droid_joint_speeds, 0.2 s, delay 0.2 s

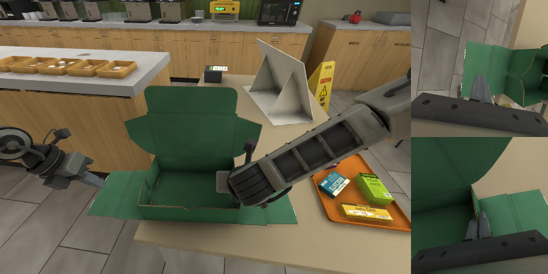R joints 100 21 -128 122 -139 70 121, 431 -82 817, 60 -2 -80, -3 -100 0, 2. L joints 96 78 -114 111 -79 50 21, 411 291 833, 20 -40 -90, -12 -92 38, 0. Torso joints 356. Base. Head 0 40. Camera 124 0 1239, 77 0 -64, 0 -100 0

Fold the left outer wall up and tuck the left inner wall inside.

[0.00, 0.00, 0.00, 0.00, 0.00, 0.00, 0.00, 1.00, -0.28, -0.07, -0.07, -0.59, 0.73, 0.02, -0.89, 1.00, 0.000, 0.000, 0.000, 0.00, 0.00, 0.00]
